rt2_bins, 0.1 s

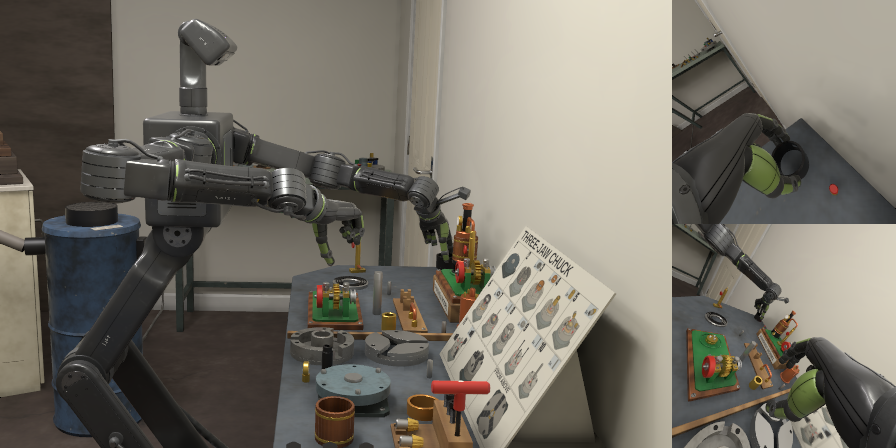R 365 -338 202, 27 30 -91, 61 68 41, 59, tips 15 10 125, 24 84 126, 7 84 125, -10 40 66, -21 39 60. L 674 188 60, 26 -6 -97, -22 -97 0, 52, tips 15 -12 124, 24 -78 125, 6 -79 125, -10 -41 57, -21 -40 52. Base. Camera 305 -1729 546, 3 98 -21, 100 -3 3

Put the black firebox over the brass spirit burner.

0 128 128 128 128 128 128 98 128 128 128 128 128 128 128 128 128 128 128 128 128 128 128 119 121 131 128 128 105 157 128 128 128 128 128 128 128 128 128 128 128 128 128 127 127 128 128 128
